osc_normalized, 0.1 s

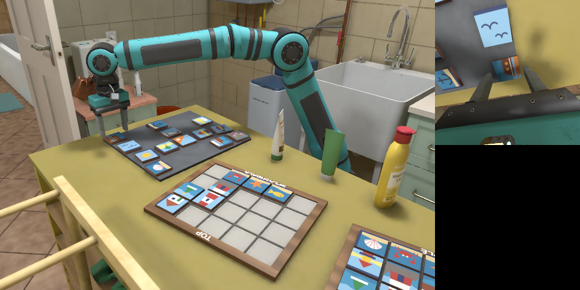R 761 -437 43, 0 0 -100, 100 -1 0, 66. Camera 1180 494 507, -60 -64 -47, -73 68 1

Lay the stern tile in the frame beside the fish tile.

[0.002, 0.006, -0.021, 0.000, 0.000, 0.000, -0.20]
